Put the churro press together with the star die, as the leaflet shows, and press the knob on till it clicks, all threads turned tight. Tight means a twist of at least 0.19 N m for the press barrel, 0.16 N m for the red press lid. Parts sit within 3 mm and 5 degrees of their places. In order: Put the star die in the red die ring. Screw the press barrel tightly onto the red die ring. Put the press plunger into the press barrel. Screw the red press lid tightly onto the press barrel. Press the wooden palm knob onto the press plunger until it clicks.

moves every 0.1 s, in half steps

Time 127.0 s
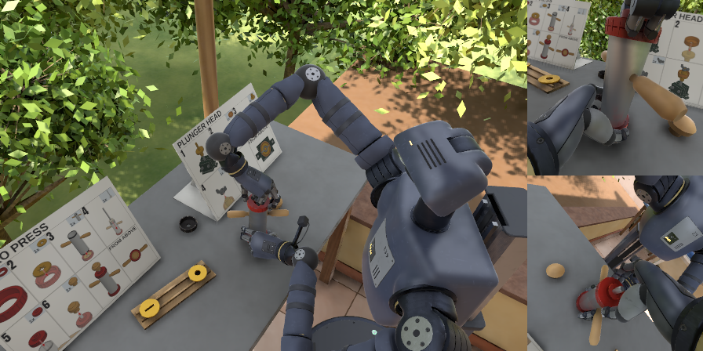C544 R503713442500600501595501469056t515511625i524582625m506582625r490543556l478542551e536644490 L504753443488564576598521498064t518486624i521402625m501411630r490460565l478461559e525740327

R501504502497568499500e533540552
R500504500497552499500e530534543
R500506500497542499500
R501506502498540501500
R501506502498538501500t507542489
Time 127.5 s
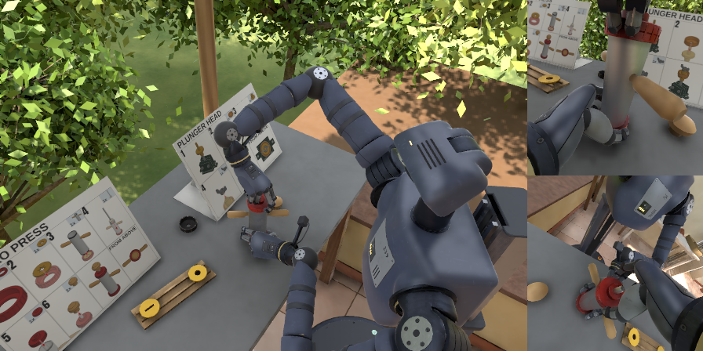C544 R503714442500600501572501430056t514511624i524582625m506582625r490543556l478542551e544651500 L504753443488564576598521498064t518486624i521402625m501411630r490460565l478461559e525740327

R501506502497534499500
R501506502499528498500e521518521
R500506500499522498500
R500506500497516499500
R501506502498508501500
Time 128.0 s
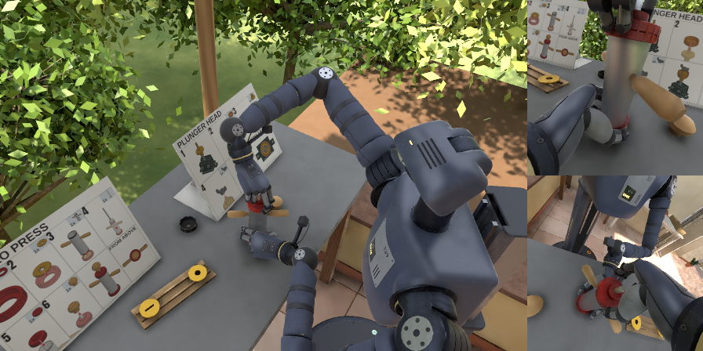C544 R503714442500600500556500417056t513511624i524582625m506582625r490543556l478542551e548653504 L504753443488564576598521498064t518486624i521402625m502411630r490460565l478461559e525740327

hold
hold
R500506500499514498500
R500506500499528498500t509542489
R503506501498530501500
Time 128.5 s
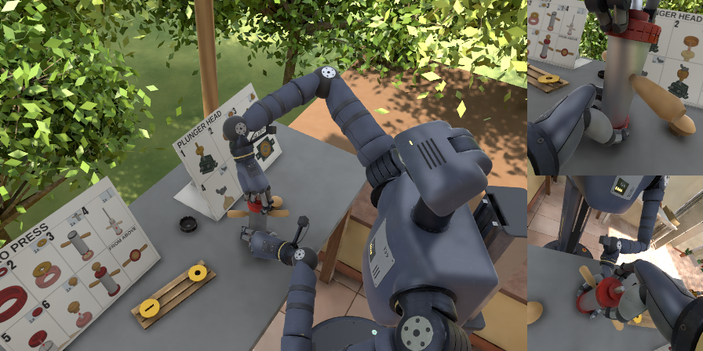C544 R503714442500600500546500411056t513511624i524582625m506582625r490543556l478542551e550653505 L504753443488564576598521498064t518486624i521402625m502411630r490460565l478461559e525740327

R501506502498526501500
R500506500500522500500
R500506500500518500500
hold
Rt510542489
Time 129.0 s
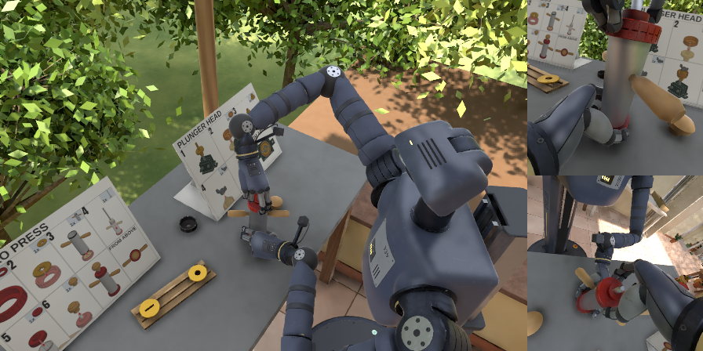C544 R503714442500600501534501406056t513511624i524582625m507582625r490543556l478542551e554654508 L504753443488564576598521497064t518486624i521402625m502411630r490460566l478461559e525740327

hold
hold
Rt505522497i499490499m499490498
Rt499500500i500499500m500499500
Rt500499500i500502500m500501500
R500504500t501498500i500503500m500503500
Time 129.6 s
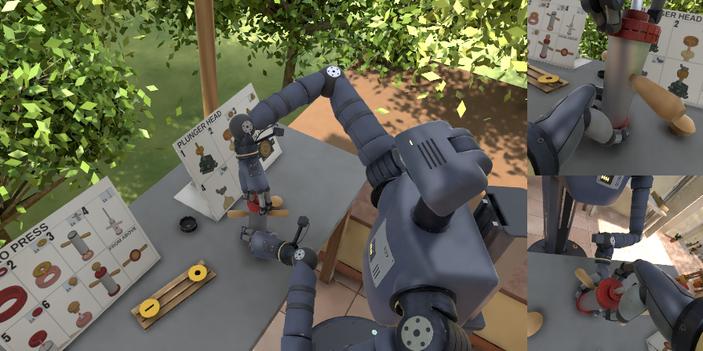C544 R503714442500600501533501406061t512507624i524584625m506584625r490543556l478542551e554654508 L504753443488564576598521498064t518486624i521402625m502411630r490460565l478461559e525740327

Rt502498500i500504500m500504500
Rt502492499i500507500m500508500r500499502l500499501
Rt502489499i500510500m500511500r501496504l501498505
Rt501494500i500506500m500506500r500499505l500499503
Rr500499503l501498503
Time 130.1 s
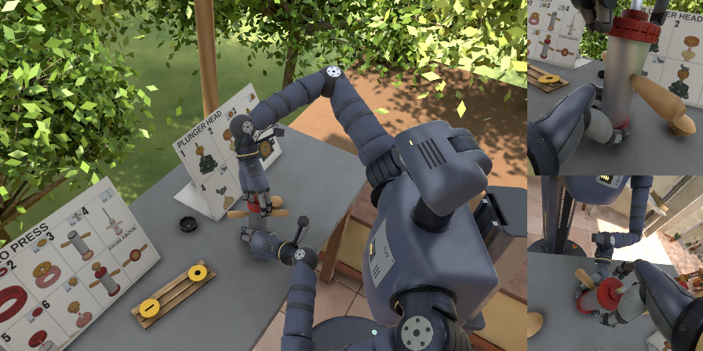C544 R503714442500600500533500406081t514498624i524594625m506594625r490541560l478540555e555654508 L504753443488564576598521498064t518486624i521402625m502411630r490460565l478461559e525740327

Rt501502501r500501504l501498503
hold
Rr500501503
R498492501500498500500r500500502l500500501
R498478501500492500500
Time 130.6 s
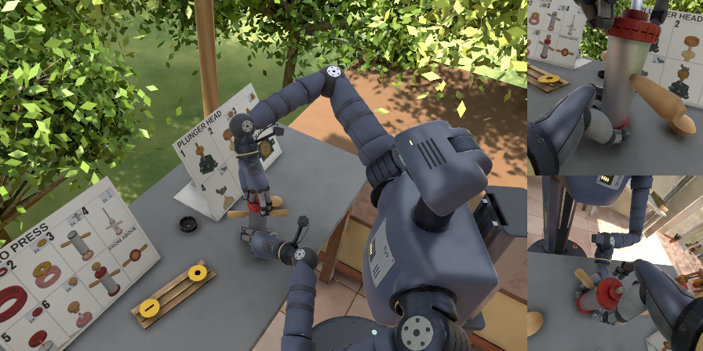C544 R503713442500600500534500406079t515500625i524594625m506594625r490541565l479538558e555654508 L504753443488564576598521498064t518486624i521402625m502411630r490460565l478461559e525740327

R499464498500482500500r500499501l500501501
R499454498500472500500r500499501
R499452498500466500500l500501501
R500458500499464498500
R500470500499456498500
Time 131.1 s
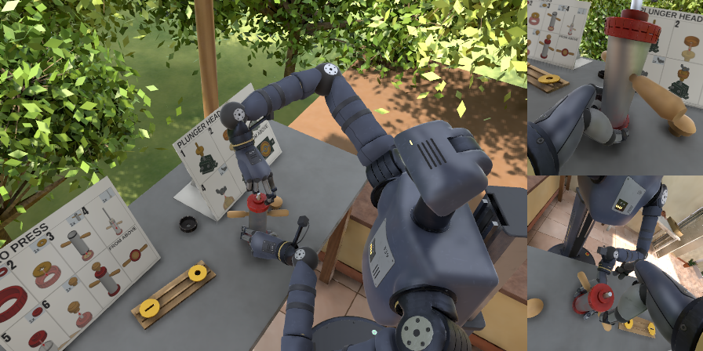C544 R503701442500600499560499420079t515500625i524594625m506594625r490540566l478539559e550650504 L504753443488564576598521498064t518486624i521402625m502411630r490460565l478461559e525740327

R497488499502442499500
R497498499502428499500
R499502498500416500500e448490456
R500502500500408500500
R500500500502406499500
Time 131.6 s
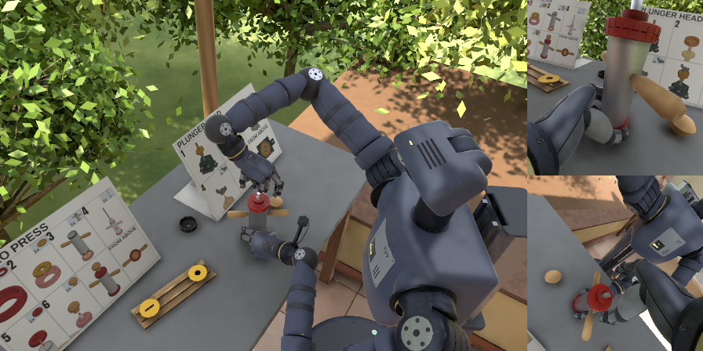C544 R503700442500600499599500484079t515500625i524594625m506594625r490540566l478539559e538648494 L504753443488564576598521498064t518486624i521402625m502411630r490460565l478461559e525740327

R499500498501406502500e470466450
R499500498501406502500e488438445
R500498500502406499500e496442452
R500500500502406499500e504450461
R499502498500404500500e513450470
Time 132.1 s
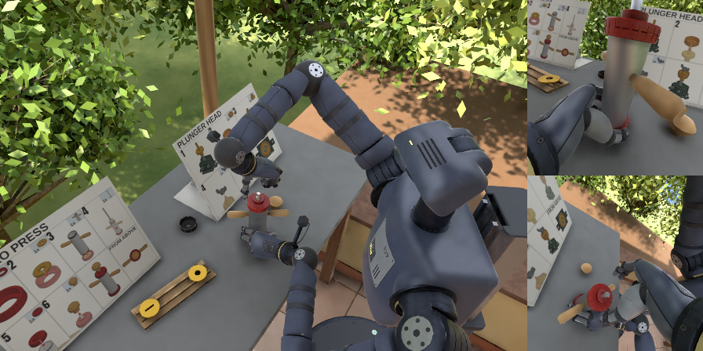C544 R503700442500600500574500568079t515500625i524594625m506594625r490540566l478539559e534636481 L504753443488564576598521498064t518486624i521402625m501411630r490460565l478461559e525740327

R499500498500404500500e518462483
R500498500500406500500e527466494
R500500500500406500500e532474508
R500500500500406500500
R500500500500406500500e536504540
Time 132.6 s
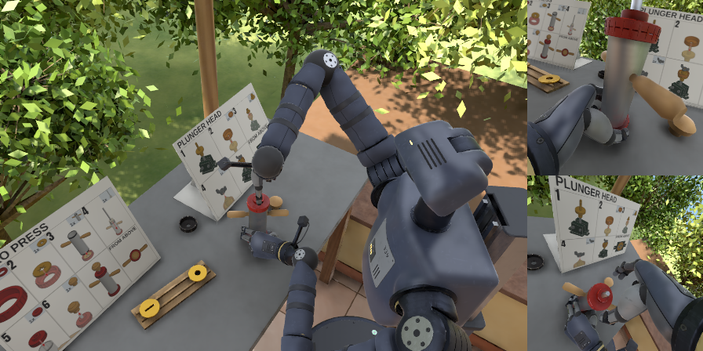C544 R503700442500600500492500600079t515500625i524594625m506594625r490540566l478539559e541629482 L504753443488564576598521498064t518486624i521402625m501411630r490460565l478461559e525740327

R500500500500416500500
R500500500500432500500
R504500507499452503500
R510500518497474506500
R510496535493484508500
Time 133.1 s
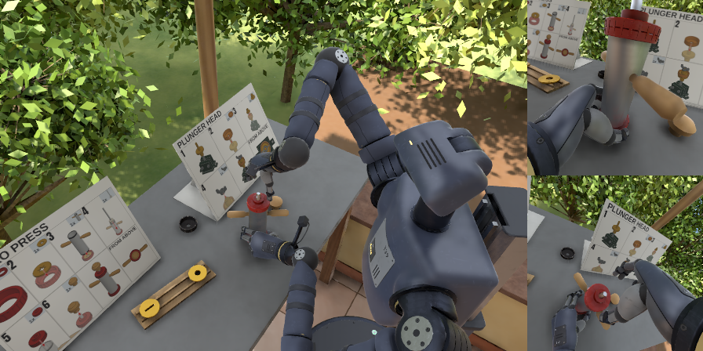C544 R504700445497600498446500584079t515500625i524594625m506594625r490540566l478539559e551633494 L504753443488564576598521498064t518486624i521402625m501411630r490460565l478461559e525740327

R505492554491484512500
R497486573488480516500
R491484587485478518500
R492496593485476518500
R500520591484476516500
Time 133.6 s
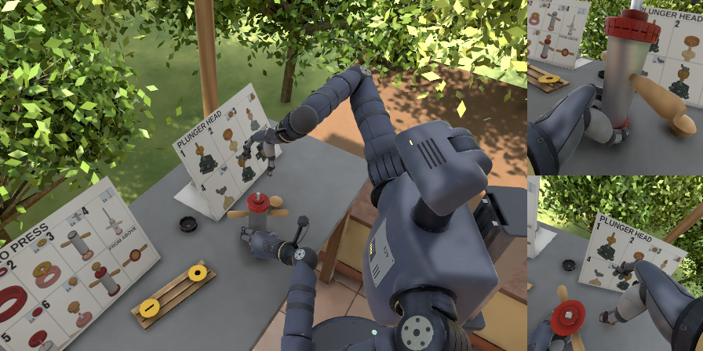C544 R502698466485597482429502571079t515500625i524594625m506594625r490540566l478539559e577658516 L504753443488564576598521498064t518486624i521402625m501411630r490460565l478461559e525740327

R510544584483476514500
R522562573483478514500
R534574557483478514500
R542582539483478514500e615648452
R547584520483478514500e607632434
